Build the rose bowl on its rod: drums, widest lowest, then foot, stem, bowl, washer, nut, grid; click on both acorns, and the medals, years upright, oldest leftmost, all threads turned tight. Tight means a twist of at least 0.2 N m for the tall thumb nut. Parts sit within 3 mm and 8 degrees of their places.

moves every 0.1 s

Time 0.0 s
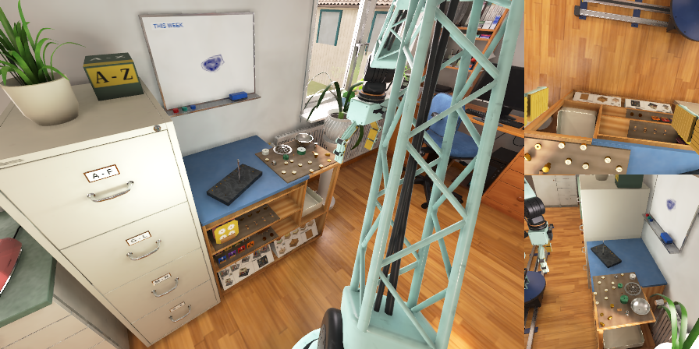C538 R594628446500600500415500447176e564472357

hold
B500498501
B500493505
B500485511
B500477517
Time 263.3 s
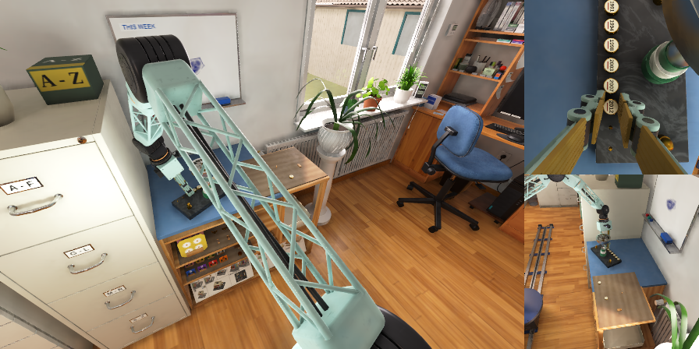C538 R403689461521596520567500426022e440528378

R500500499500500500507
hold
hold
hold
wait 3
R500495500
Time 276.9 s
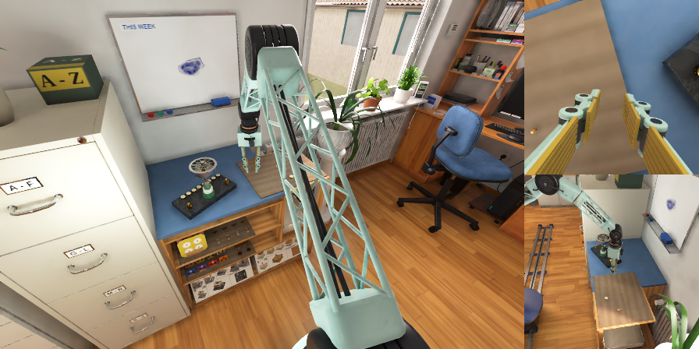C538 R487683500502600502400502496037e502526406

R565499502499487499500
R565499502498487500500
R565500502498487500500
R565500503499486499500
R564502503499487499500
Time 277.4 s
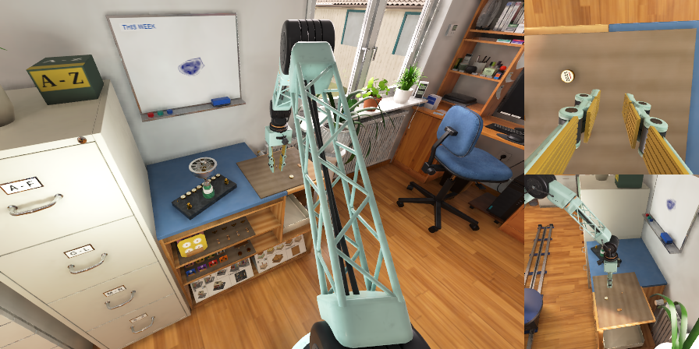C538 R522682501500600501404501471037e524523408

R559508502499488500500
R551516502499489500500
R533520501500493499500
R515520501
R504512500
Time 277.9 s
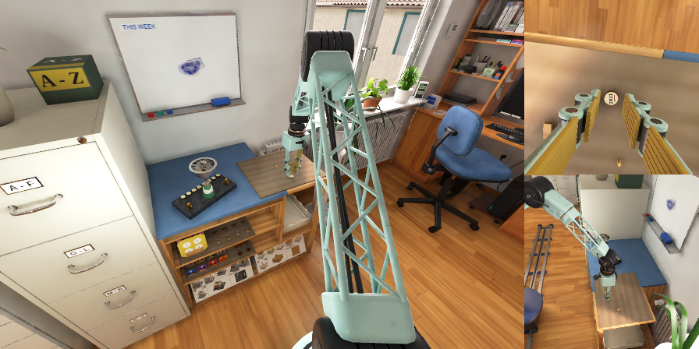C538 R540690501499600500409499458037e538529412

hold
R499499500500500499500
hold
R500501500
hold
hold
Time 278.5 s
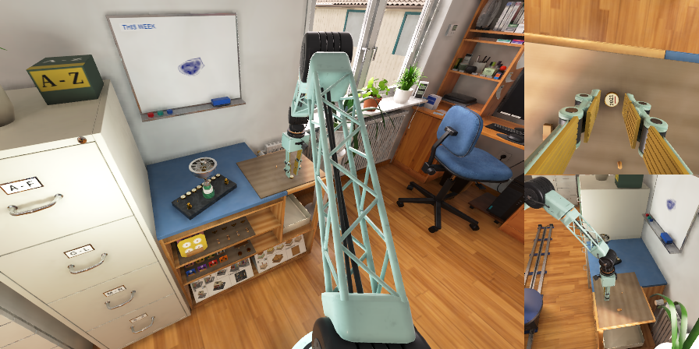C538 R540691501500600500409500458037e538530412

R500507500
R500512500
R500512501
R500505500
hold
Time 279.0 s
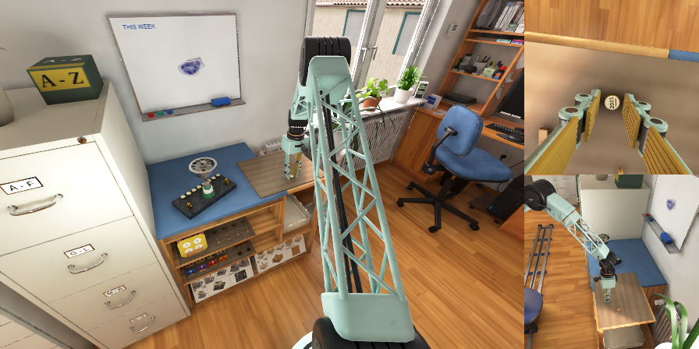C538 R540695501500600499409500458037e538532413

R500500500501500500475
hold
hold
hold
hold
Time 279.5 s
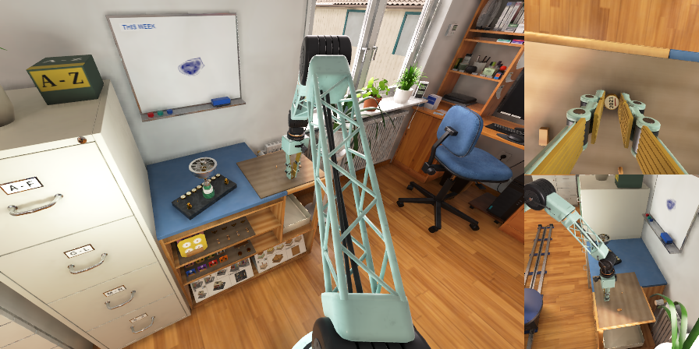C538 R540695501500600500409500458023e538532413

hold
hold
hold
R494492500500501500500
R486484499500503500500
R467480498499506500500
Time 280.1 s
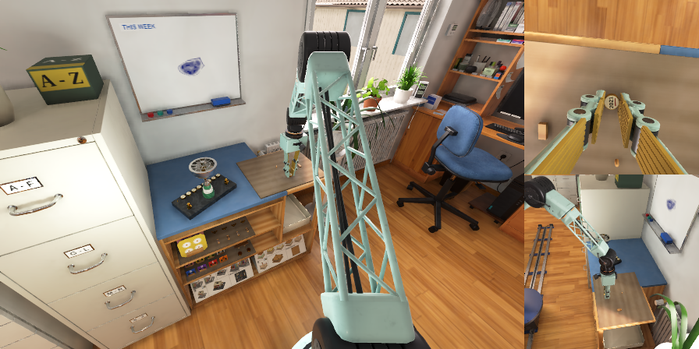C538 R536691501500600501408500461022e536529412

R449484498499510500500
R436490498499512499500
R433493498500513499500
R432496497500514500500
R432498497500514501500
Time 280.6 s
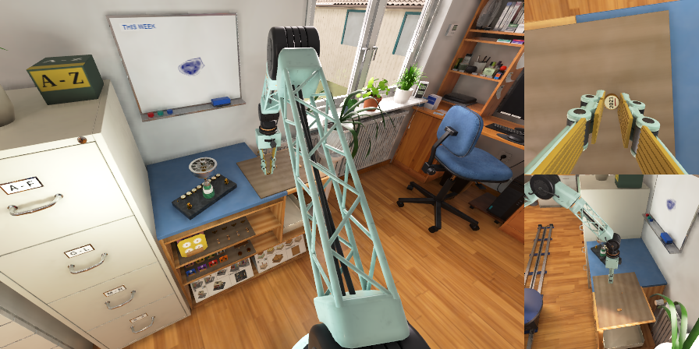C538 R503686500502600500401502485022e516527409

R432498498500514502500
R432497498500514502500
R433498497500513502500
R432498497500513502500
R433498497500513501500
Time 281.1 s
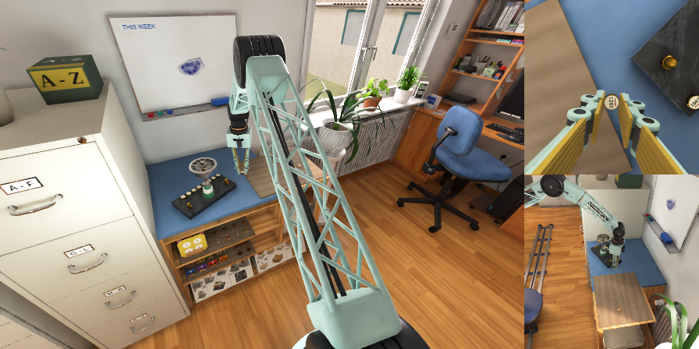C538 R466685499501600499401501511022e494531407

R433497498501514501500
R433498498501514501500
R433499497501514502500
R433498495501514502500
R433497492501514501500
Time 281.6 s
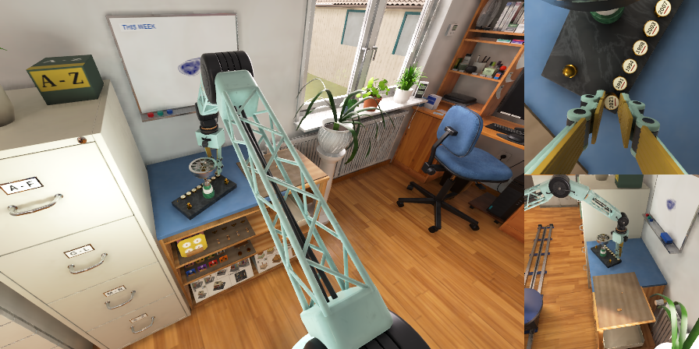C538 R431683497501600500407501536022e473540404

R434498486500514501500
R436498479500514501500
R441498471501514502500
R446497462501514502500
R457496451500515502500
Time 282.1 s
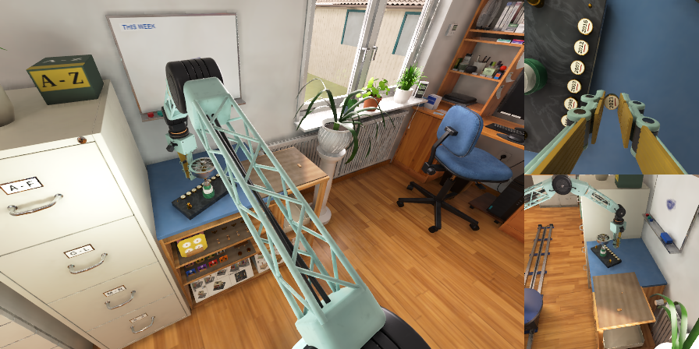C538 R399682482501600501420500560022e455542396

R468496443500515501500
R482496437499514501500
R492497436498513500500
R499502447497511500500
R502509461497508499500
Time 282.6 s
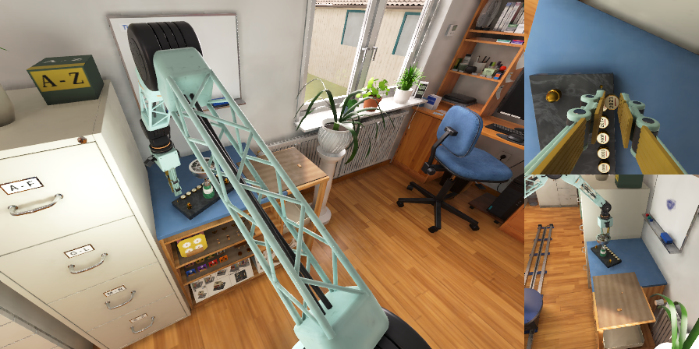C538 R391682452500600502437498577022e447523379

R503516478497505499500
R502518491
R501512499
hold
hold
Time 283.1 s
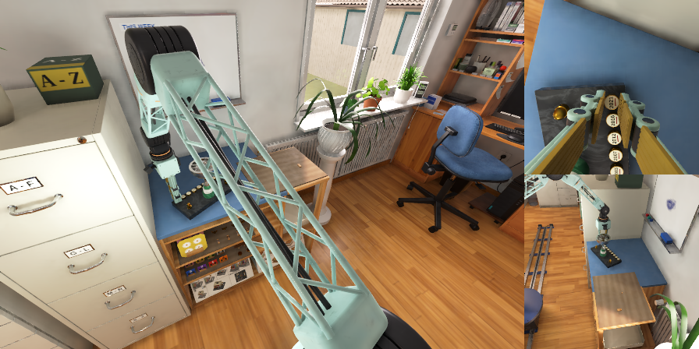C538 R392688448501600500439500579022e445524379

hold
R501502500500499500500
R501504500
R501506501500499500500
R500506501
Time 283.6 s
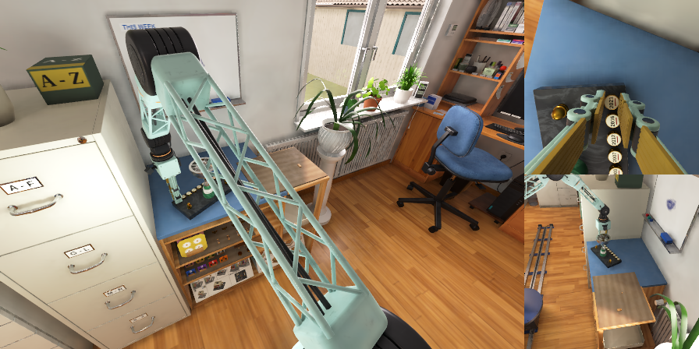C538 R392689448500600500438500578022e445525380

R501506500
R500505500
R501505500
R501506500
R501507500500500500500
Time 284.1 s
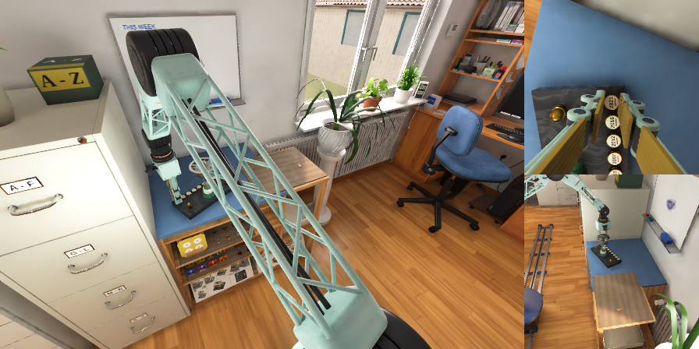C538 R392690449500600500438500578022e445526380

R501508500
hold
R501507500
R501503500
R501500500
hold
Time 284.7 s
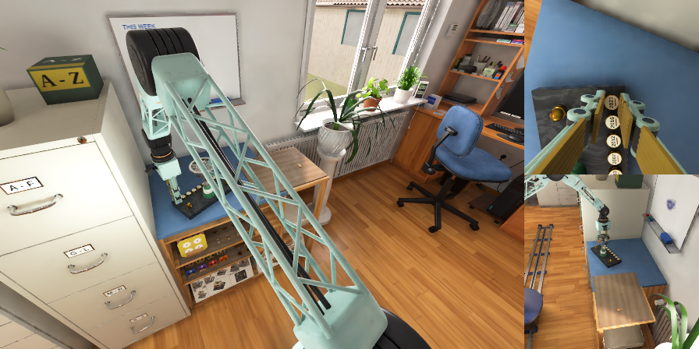C538 R392690448500600500438500578022e445525380

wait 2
R501501500500500500510
R501501500500500500507
hold
R500500500
hold
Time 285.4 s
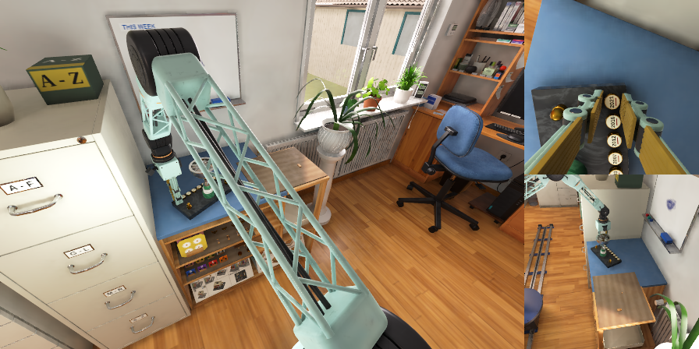C538 R392690448500600500438500578030e445525380

hold
hold
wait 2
R500494500
R500487500
R502479497
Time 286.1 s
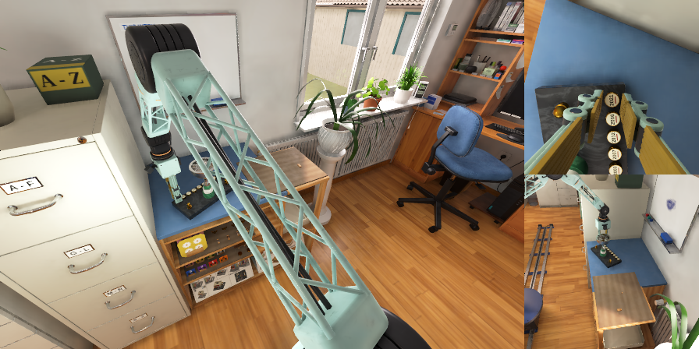C538 R392686448500600500438499578030e446524379

R505474494500500500530
R511464485
R518455476
R523452468499500499500
R525454466
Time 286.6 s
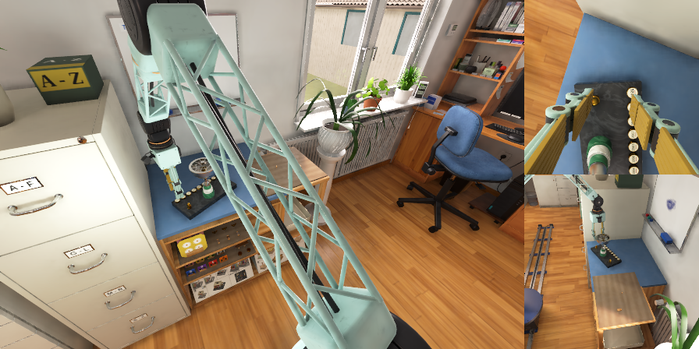C538 R400666437499600502438498578060e454504368

R526456464
R527456464
R526458465
R524461468
R518471475
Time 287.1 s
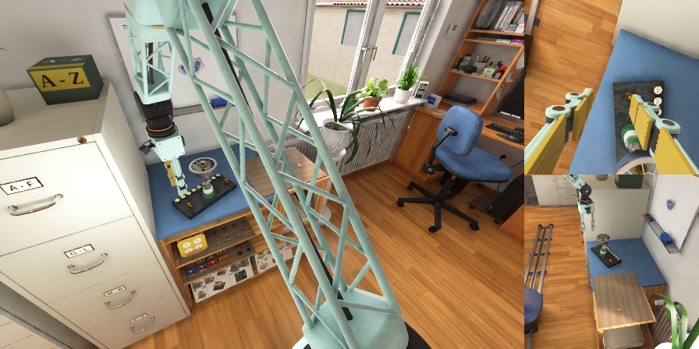C538 R414644419498600502438497578060e467480350

R512481484
R505492493
hold
R500501500
hold
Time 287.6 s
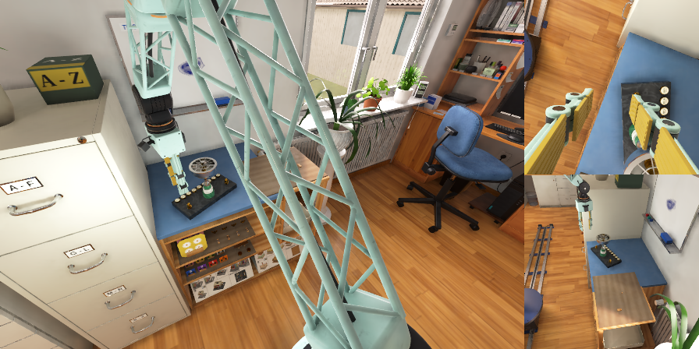C538 R416640416500600500438500578060e470476347

hold
hold
hold
hold
hold
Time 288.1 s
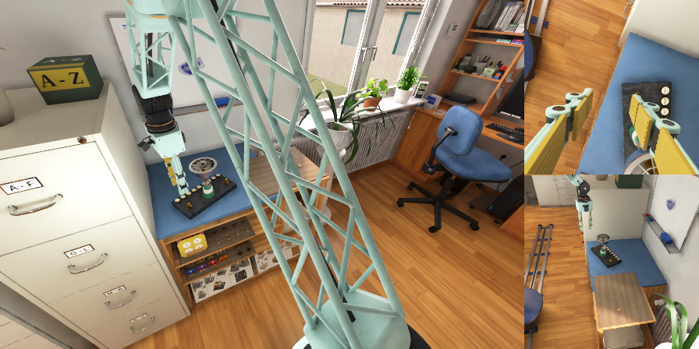C538 R416640416500600500438500578060e470477347

hold
hold
hold
hold
hold
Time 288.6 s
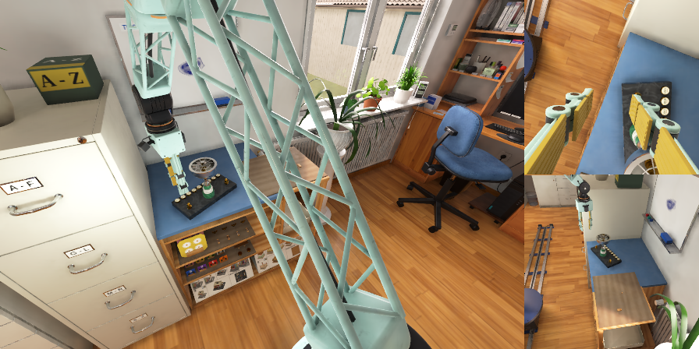C538 R416640416500600500438500578060e470477347

done
